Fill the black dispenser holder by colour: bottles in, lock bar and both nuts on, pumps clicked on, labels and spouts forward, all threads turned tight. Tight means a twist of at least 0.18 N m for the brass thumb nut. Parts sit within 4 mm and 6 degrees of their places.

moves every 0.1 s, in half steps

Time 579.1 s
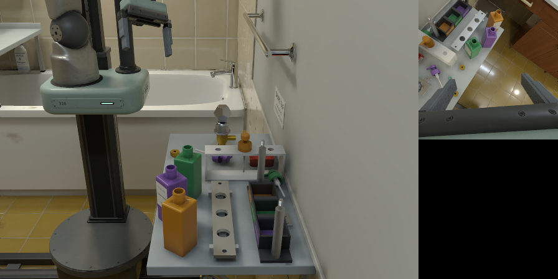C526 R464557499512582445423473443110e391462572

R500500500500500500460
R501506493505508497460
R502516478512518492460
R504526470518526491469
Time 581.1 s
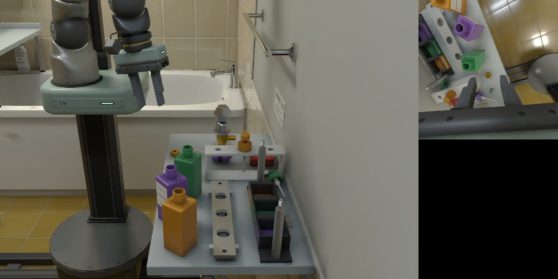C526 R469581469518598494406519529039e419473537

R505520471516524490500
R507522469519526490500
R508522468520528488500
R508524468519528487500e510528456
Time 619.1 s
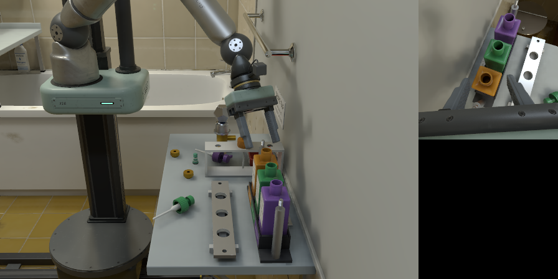C526 R533601459526581448410501456062e459501534

R458472466501526498500
R446488456501530498500
R429508451501532498500e503502500
R424526454500532497500e508510499
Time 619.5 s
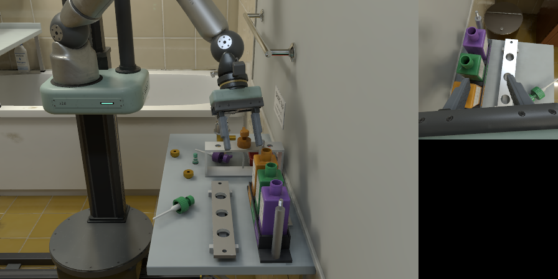C526 R519599448514581444402503479062e458499534

R437542460500526497500e512522492
R456554465500518500500
R476564470500514500500
R487568474500510500500
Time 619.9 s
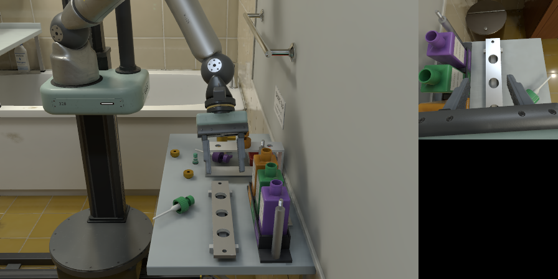C526 R511611441507581442400504493062e461506531

R492570475500508500500
R495568478500506500500
R497558482500504500500
R496542486498504499500
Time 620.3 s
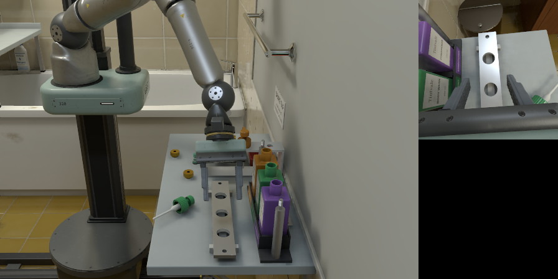C526 R509625436505581442400504497062e466517526

R496522492
hold
hold
hold
R501512493
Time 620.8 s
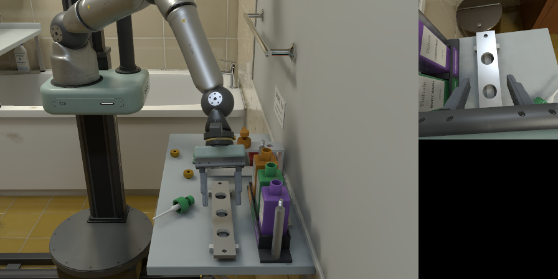C526 R509627436504581442400504498062e467520526

R501524483
R502532478
R502530478
R501526480
